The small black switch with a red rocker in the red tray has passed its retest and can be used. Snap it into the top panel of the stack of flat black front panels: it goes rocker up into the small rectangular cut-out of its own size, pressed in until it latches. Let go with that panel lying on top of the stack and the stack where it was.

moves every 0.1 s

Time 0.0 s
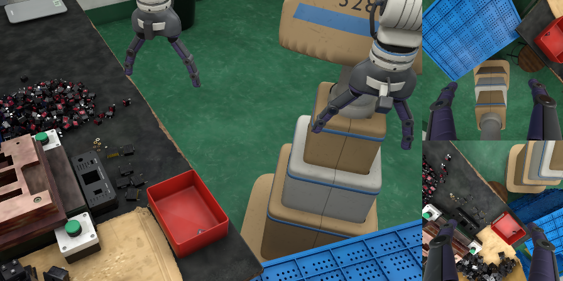C545 R474613413500600500596500472126t500426646i500574647e466517462 L564613369500600500404500527126t500575646i500426647e617536372

R501498501t500501500i500499500 L502499501
R501500498t500512500i500488500
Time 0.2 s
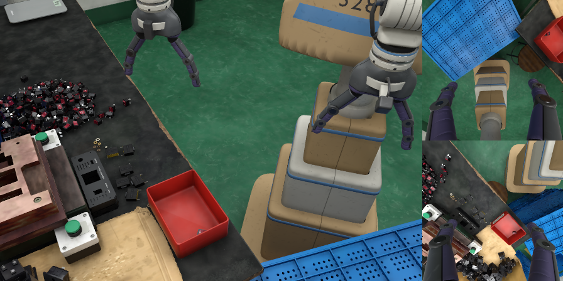C545 R474613413500600500596500472126t500427646i500573647e466517462 L564613369500600500404500527126t500575646i500426647e617536372

R500502494
R499502494t500510499i500490499
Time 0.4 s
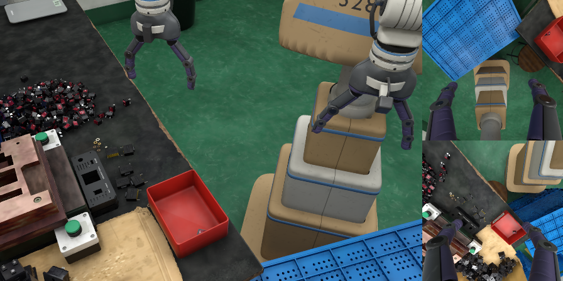C545 R474614411500600501596500472109t500437646i500562647e466517460 L564613369501600500404501527126t500575646i500426647e617536372

Rt500507499i500490499
Rt500506500i500489500
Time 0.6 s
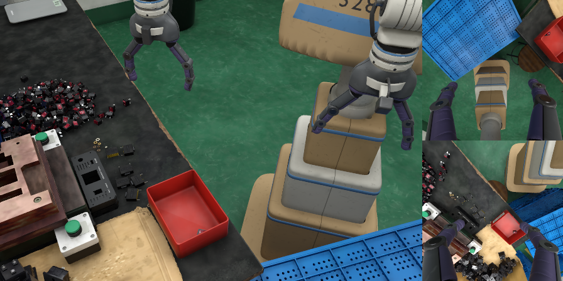C545 R473614411500600501596500472099t500441646i500557646e466517459 L564613369501600500404501527126t500575646i500426647e617536372

R502498501t500506500i500488500
Rt500506500i500488500
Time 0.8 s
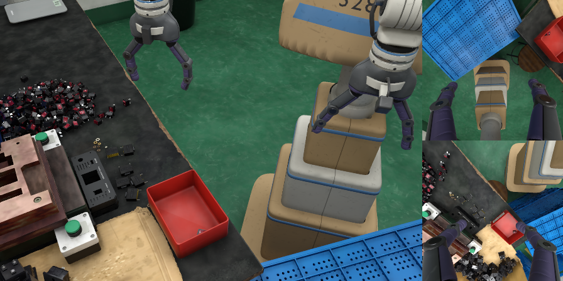C545 R474614411500600500596500472088t500445646i500550647e466517459 L564613369501600500404501527126t500575646i500426647e617536372

Rt500507500i500488500
R498498500499500500500t500508500i500488500
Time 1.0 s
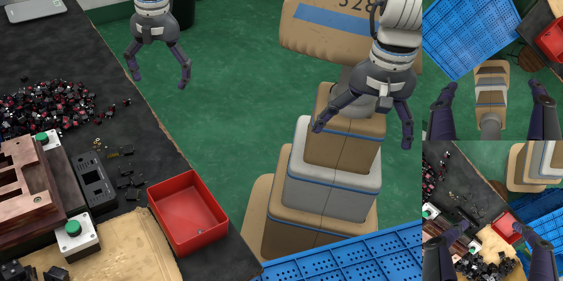C545 R474614411500600500596500473077t500449646i500542647e466517459 L564613369501600500404501527126t500575646i500426647e617536372

R493498500497501499500t500508500i500488500
R487498500495502498500t500508500i500488500
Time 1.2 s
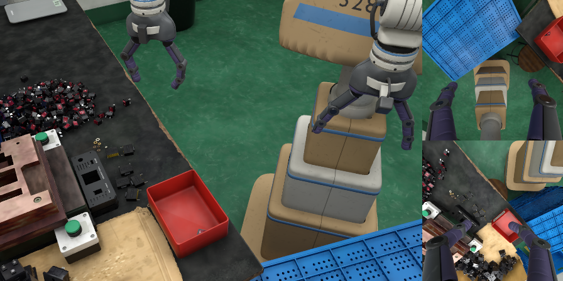C545 R471614410501600498596498472064t500454646i500535647e466518461 L564613369500600500404500527126t500575646i500426647e617536372

R481499501492502498500t500508500i500488500
R476501501490502497500t500509500i500488500
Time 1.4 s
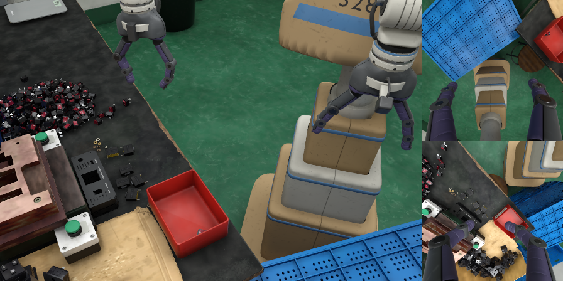C545 R467614410504600491595494471052t500459646i500528647e463522466 L564613369500600500404500527126t500575646i500426647e617536372

R475505501490502496500t500512500i500489500
R476512501489501495500t500512500i500495500
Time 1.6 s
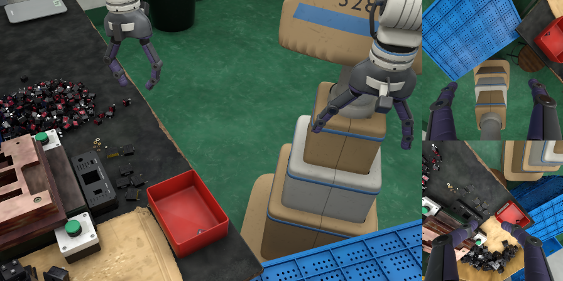C545 R461616410507598483595488470038t500467646i500522647e460527472 L564613369500600500404500527126t500575646i500426647e617536372

R479519499488499494500t500512500i500495500
R486526496488496493500t500512500e487549518
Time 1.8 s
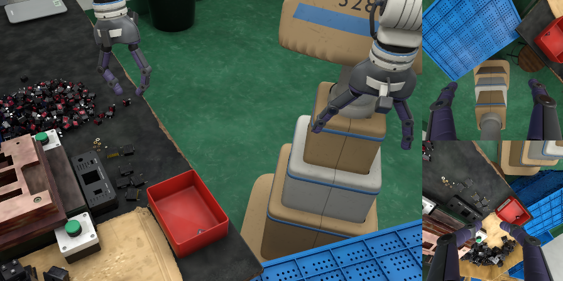C545 R457621409513596475594480473029t500474646i500520647e458536478 L564613369500600500404500527126t500575646i500426647e617536372

R495534491488492493500t500505499i500489497e487559511
R506540483489488494500t500502500i500499500e489560498
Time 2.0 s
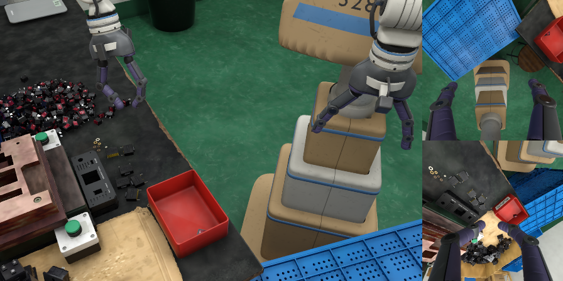C545 R456629406521592467594472482020t500478646i500515646e455547481 L564613369500600500404500527126t500575646i500426647e617536372

R518543474489484495500t500506498i500492497e492561485
R528541467490480497500t500501500i500504501e495557473
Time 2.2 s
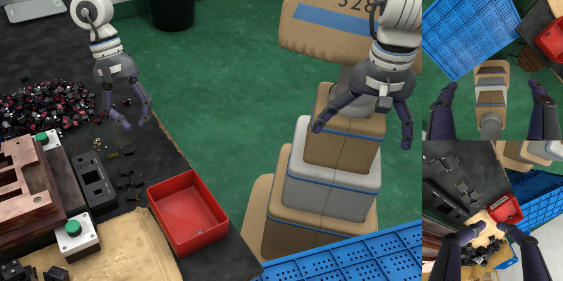C545 R461638400529589464594467496016t500481645i500513645e453560478 L564613369500600500404500527126t500575646i500426647e617536372

R537537460490476499500t500501501e499551462
R544530452490471502500t500499501e502540448
